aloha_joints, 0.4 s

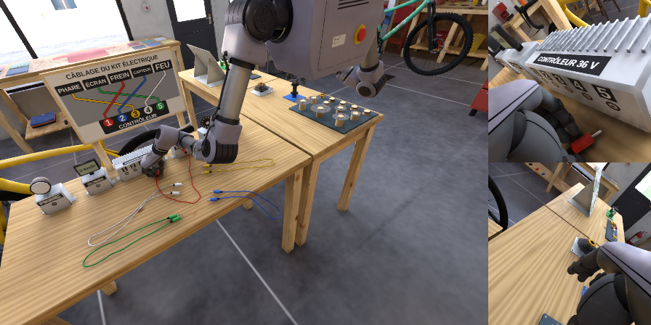R joints -12 26 133 18 -82 18, 400 -330 214, 0 2 -100, 100 0 0, 96, tips 15 -12 123, 26 105 124, 5 106 125, -16 106 122, -40 102 103. L joints -8 25 83 -10 -60 74, 393 531 19, 2 -1 -100, -46 -89 0, 22, tips 15 -28 124, 22 -66 125, 5 -65 125, -11 -40 66, -27 -38 60. Torso joints 619. Base. Camera -485 603 672, 66 -41 -63, -57 -82 -7
[-0.131, 0.438, 1.452, -0.178, -1.050, 1.290, 0.23, 0.015, -0.028, 0.124, 0.022, -0.066, 0.125, 0.005, -0.065, 0.125, -0.011, -0.040, 0.066, -0.027, -0.038, 0.060, -0.209, 0.450, 2.330, 0.310, -1.427, 0.321, 1.00, 0.015, -0.012, 0.123, 0.026, 0.105, 0.124, 0.005, 0.106, 0.125, -0.016, 0.106, 0.122, -0.040, 0.102, 0.103, 0.619, 0.000, 0.000, 0.000]

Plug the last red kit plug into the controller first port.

[-0.126, 0.428, 1.426, -0.191, -1.032, 1.297, 0.22, 0.015, -0.030, 0.125, 0.022, -0.064, 0.125, 0.005, -0.064, 0.125, -0.012, -0.040, 0.066, -0.027, -0.037, 0.060, -0.210, 0.454, 2.331, 0.312, -1.427, 0.324, 1.00, 0.015, -0.012, 0.123, 0.026, 0.105, 0.124, 0.005, 0.106, 0.125, -0.016, 0.106, 0.122, -0.040, 0.102, 0.103, 0.618, 0.000, 0.000, 0.000]
